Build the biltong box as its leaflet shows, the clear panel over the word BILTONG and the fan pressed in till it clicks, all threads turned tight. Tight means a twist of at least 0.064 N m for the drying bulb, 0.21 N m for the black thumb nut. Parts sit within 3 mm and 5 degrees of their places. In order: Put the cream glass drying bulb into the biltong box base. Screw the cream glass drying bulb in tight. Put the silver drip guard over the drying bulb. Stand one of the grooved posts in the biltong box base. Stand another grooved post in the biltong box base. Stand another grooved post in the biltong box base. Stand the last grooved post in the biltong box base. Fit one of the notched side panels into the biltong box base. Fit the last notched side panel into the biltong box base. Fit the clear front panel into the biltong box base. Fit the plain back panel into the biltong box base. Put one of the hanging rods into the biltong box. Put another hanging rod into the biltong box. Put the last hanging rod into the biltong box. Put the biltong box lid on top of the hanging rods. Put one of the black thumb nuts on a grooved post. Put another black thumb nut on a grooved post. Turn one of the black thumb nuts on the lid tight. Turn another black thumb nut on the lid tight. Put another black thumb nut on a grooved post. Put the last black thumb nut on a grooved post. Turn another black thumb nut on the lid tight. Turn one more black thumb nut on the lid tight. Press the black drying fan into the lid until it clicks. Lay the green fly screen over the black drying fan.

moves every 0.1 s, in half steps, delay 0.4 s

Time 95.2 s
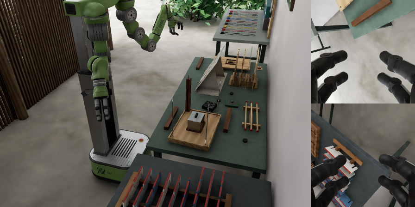C533 R433685515509582443488557581046t518469646i518531647m482531647r482469647e418675614 L543684829542582539440557445046t519531647i518469647m482469647r482531647e481692771

hold
hold
hold
hold
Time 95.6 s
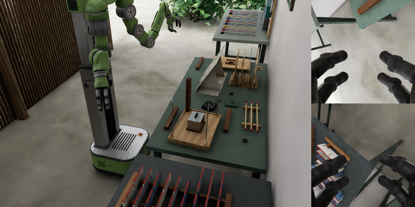C533 R431684534509582443488558581046t518469646i518531647m482531647r482469647e416675632 L541685848542582538440557444046t519531647i518469647m482469647r482531647e478692789

hold
hold
hold
hold
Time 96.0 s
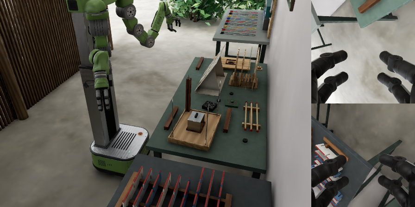C533 R431685534509582444488557581046t518469646i518531647m482531647r482469647e416675634 L541684848542582539440557445046t519531647i518469647m482469647r482531647e478692790

hold
R514512507502494501500
R533524519506488501500
R557538532511482502500
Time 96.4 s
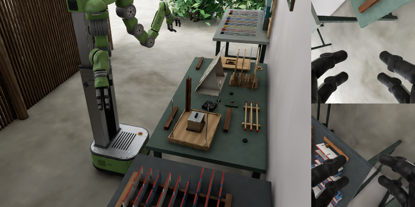C533 R431684535509582443488557581046t518469646i518531647m482531647r482469647e416675634 L541685849542582539440557444046t519531647i518469647m482469647r482531647e478692791

R569546539511480504500
R577552545513478503500
R578554549513476503500
R576554550513476503500
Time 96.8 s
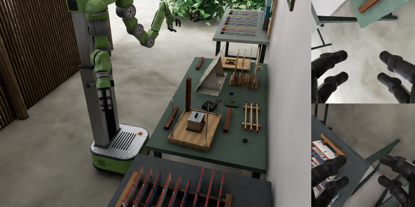C533 R433686536510583445485556581046t518469646i518531647m482531647r482469647e417676635 L541684848542582539440557444046t519531647i518469647m482469647r482531647e478692791

R574556552514476505500
R573554557514476505500
R572552559512476505500
R571552563512476505500
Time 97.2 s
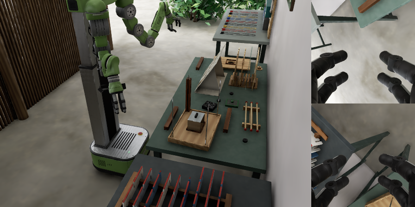C533 R450698546516588455470548583046t518469646i518531647m482531647r482469647e420678639 L541684849542582539440557444046t519531647i518469647m482469647r482531647e478692791

R567552566512478505500
R565550567512478505500
R564552569512478505500
R564550569510478508500
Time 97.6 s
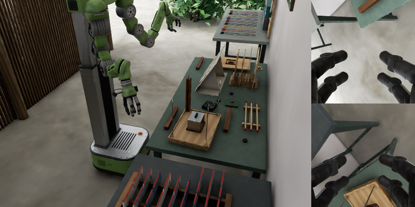C533 R466709557518592466454539580046t518469646i518531647m482531647r482469647e423681642 L541684849542582539440557444046t519531647i518469647m482469647r482531647e478692791

R562550571510478508500
R559548574510478508500
R557548575510478508500
R555548577510478508500
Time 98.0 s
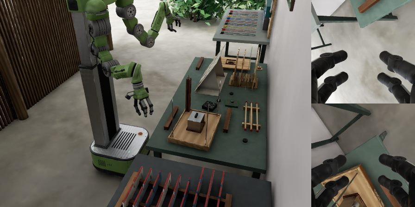C533 R480720571518595476440530574046t518469646i518531647m482531647r482469647e425683646 L541684849542582539440557444046t519531647i518469647m482469647r482531647e478692791

R556548579510476508500
R554548580508476508500
R552546580508476508500
R552546580509476510500
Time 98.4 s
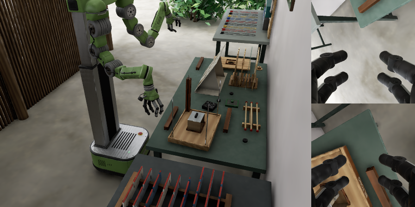C533 R493730587515598485428521566046t518469646i518531647m482531647r482469647e429684648 L541684849542582539440557444046t519531647i518469647m482469647r482531647e478692791

R551546583507476511500
R549546583507476511500
R545542578506478509500
R537532561506482507500
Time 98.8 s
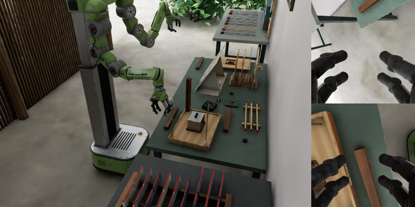C533 R504739601510599492418513555046t518469646i518531647m482531647r482469647e434686650 L541684849542582539440557444046t519531647i518469647m482469647r482531647e478692791

R524522541503488503500
R511510522502494501500
hold
hold
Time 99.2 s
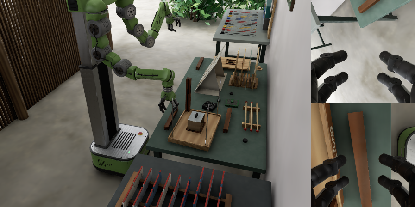C533 R514749619502600498409503541046t518469646i518531647m482531647r482469647e443686652 L541685849542582539440557444046t519531647i518469647m482469647r482531647e478692791

hold
hold
hold
R500500498
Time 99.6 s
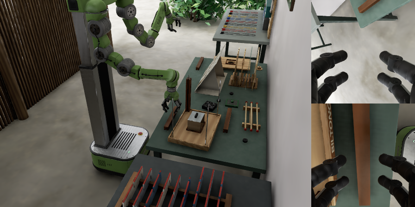C533 R519753627499600500406499534046t518469646i518531647m482531647r482469647e447685653 L541685849542582539440557444046t519531647i518469647m482469647r482531647e478692791

R499500496
hold
hold
hold
R498518500
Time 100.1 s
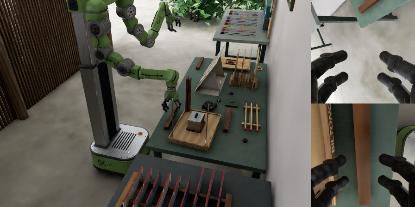C533 R519753627499600500406499534046t518469646i518531647m482531647r482469647e447685653 L541685849542582539440557444046t519531647i518469647m482469647r482531647e478692791

R496538501
R494552501
R496552501
R498546500
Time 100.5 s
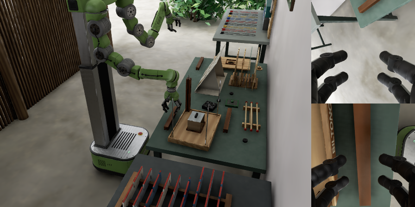C533 R519754626499600500406499534046t518469646i518531647m482531647r482469647e447685652 L541684849542582539440557444046t519531647i518469647m482469647r482531647e478692791

R498538500
R498520499
hold
R498498499
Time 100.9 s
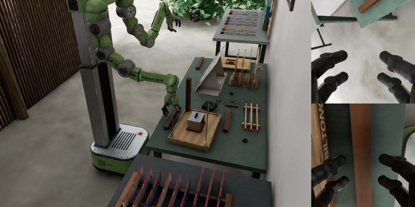C533 R519763626499600500406499534046t518469646i518531647m482531647r482469647e448687652 L541685849542582539440557444046t519531647i518469647m482469647r482531647e478692791

hold
Rt500503500i500497500m500497500r500503500
Rt500505500i500495500m500495500r500505500
Ri500495500m500495500r500505500
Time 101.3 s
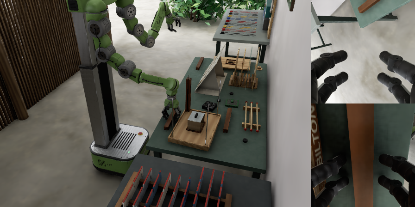C533 R519768627499600500406499534046t518469646i518531647m482531647r482469647e448688652 L541685849542582539440557444046t519531647i518469647m482469647r482531647e478692791

Rt500505500i500495500m500495500r500505500
Rt500505500i500495500m500495500r500505500
Rt500505500i500495500m500495500r500505500
Rt500505500i500495500m500495500r500505500
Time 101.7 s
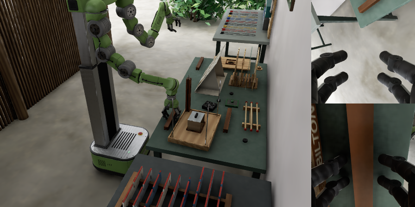C533 R519768627499600500406499534042t518471646i518529647m482529647r482471647e448689652 L541685849542582539440557444046t519531647i518469647m482469647r482531647e478692791

Rt500505500i500495500m500495500r500505500
Rt500505500i500495500m500495500r500505500
Rt500501499i500498499m500498499r500502499
Rt500513495i500481492m500481492r500519492
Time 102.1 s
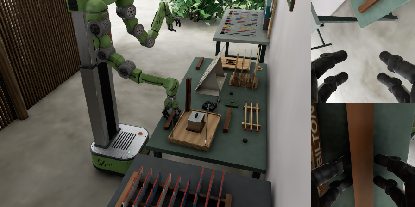C533 R519768627499600500406499534030t518477646i518523647m482523647r482477647e448689652 L541685849542582539440557444046t519531647i518469647m482469647r482531647e478692791

Rt500525488i500465481m500464481r500535481
R498496500t500533482i500456472m500456472r500545471
R500478500r500543472
R500458498t500531483r500543473e496484501 Le504500499
R498442499r500542473
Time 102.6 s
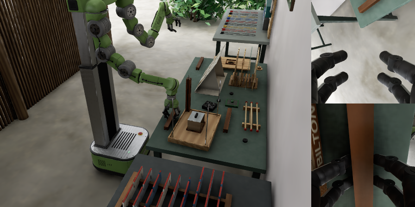C533 R519768627499600500406499534023t518480646i518520646m482520646r482481647e448689652 L541685849542582539440557444046t519531647i518469647m482469647r482531647e478692791

R496436499
R498436500
R500446498
R500468498
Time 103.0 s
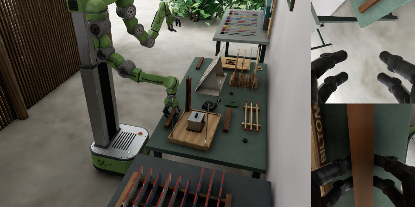C533 R519765627500600500406500534020t518482646i518518646m482519646r482483646e447687652 L541685849542582539440557444046t519531647i518469647m482469647r482531647e478692791

hold
R498498500
hold
hold
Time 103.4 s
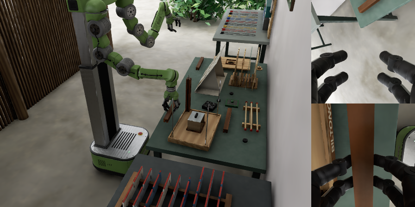C533 R519752627500600500406500534020t518482645i518518646m482519646r482483646e446684653 L541685849542582539440557444046t519531647i518469647m482469647r482531647e478692791

R498498499
R493494489496500501500
R488486474488502503500
R477476456479504507500
R469470440469506509500
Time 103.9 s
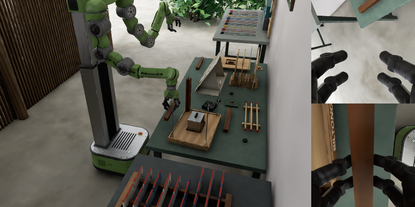C533 R519751627499600500406499534020t518482645i518518646m482519646r482483646e446684653 L541685849542582539440557444046t519531647i518469647m482469647r482531647e478692791

R465464430464508513500
R463462424462510513500
R463464424460510514500
R463464422460508514500
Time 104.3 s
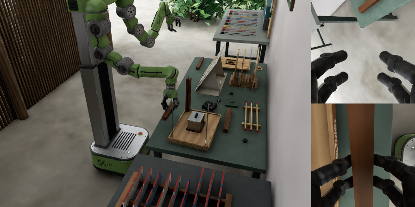C533 R516747620496599490407500536020t518482645i518518646m482519646r482483646e446683653 L541685849542582539440557444046t519531647i518469647m482469647r482531647e478692791

R463464422460508514500
R463462422460510514500
R462458427460510514500
R461450431460508514500
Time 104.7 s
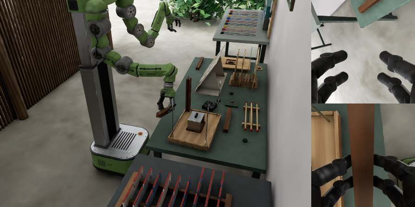C533 R509740604486593465409502541020t518482645i518518646m482519646r482483646e445682653 L541685849542582539440557444046t519531647i518469647m482469647r482531647e478692791

R461438439460506514500
R458424446460504514500
R457414451460504514500
R456412453461504516500
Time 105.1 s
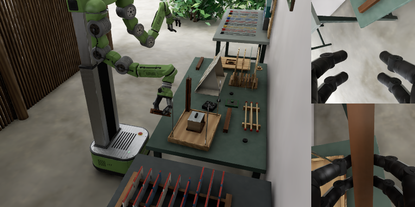C533 R501731589475578443411506546020t518482645i518518646m482519646r482483646e444681653 L541685849542582539440557444046t519531647i518469647m482469647r482531647e478692791

R456410453461504516500
R456412453461504516500
R458412452460502514500
R458412454460502514500
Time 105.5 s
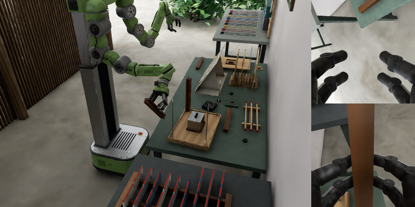C533 R493715577467557425412511547020t518482645i518518646m482519646r482483646e442681653 L541685849542582539440557444046t519531647i518469647m482469647r482531647e478692791

R461412464461502516500
R468412479461502518500e486498501
R474414494461500519500e485498506
R481412505463500519500
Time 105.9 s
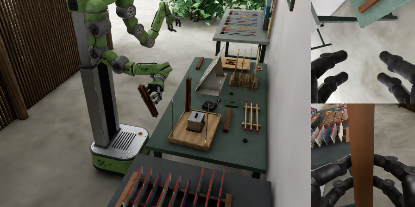C533 R484696568462532413412515545020t518482645i518518646m482519646r482483646e438681653 L541685849542582539440557444046t519531647i518469647m482469647r482531647e478692791

R482414512464498521500
R483414514464498521500
R480414513464498521500
R480414513464498521500
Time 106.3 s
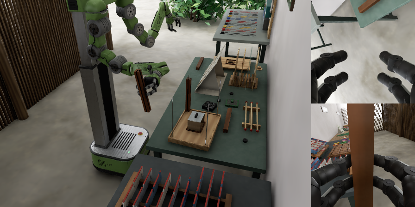C533 R478678564459503409410515541020t518482645i518518646m482519646r482483646e435681654 L541684849542582539440557444046t519531647i518469647m482469647r482531647e478691791

R485418514464498523500
R490424519464498523500
R500436527467498524500
R512452534470496528500
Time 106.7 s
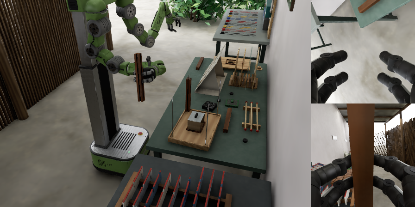C533 R475659567462475411407511536020t518482645i518518646m482519646r482483646e431682656 L541685849542582539440557444046t519531647i518469647m482469647r482531647e478691791

R516468531475496524500
R508486517
hold
hold
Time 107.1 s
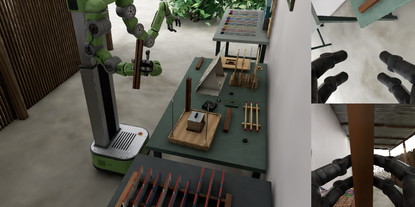C533 R475643572470449419406503533020t518482645i518518646m482519646r482483646e426683658 L541684849542582539440557444046t519531647i518469647m482469647r482531647e478691790

hold
hold
hold
R494500499
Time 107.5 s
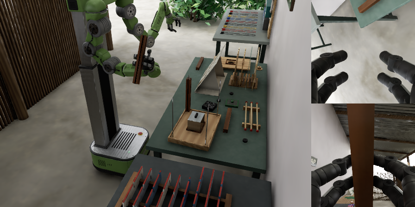C533 R477640576476440424405498531020t518482645i518518646m482519646r482483646e424684659 L541685849542582539440557444046t519531647i518469647m482469647r482531647e478691790

hold
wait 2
R508484515489498513500
R518470533477496526500
R525466543471496532500
